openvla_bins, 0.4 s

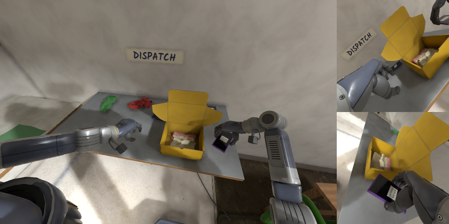R 294 145 638, 0 74 67, -76 -44 48, 62, tips 15 10 125, 21 88 125, 4 88 125, -13 88 122, -28 83 109. L -156 111 597, 16 53 83, -48 78 -40, 22, tips 15 -21 124, 15 -72 125, 6 -44 74, -10 -40 66, -21 -39 60. Base. Head 10 42. Camera 685, 0 -74 -67

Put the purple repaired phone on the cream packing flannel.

99 121 126 128 158 154 126 128 128 128 128 128 128 128 128 128 128 128 128 128 128 128 128 128 128 128 128 128 57 128 128 128 128 128 128 128 128 128 128 128 128 128 128 128 128 128 128 128 128
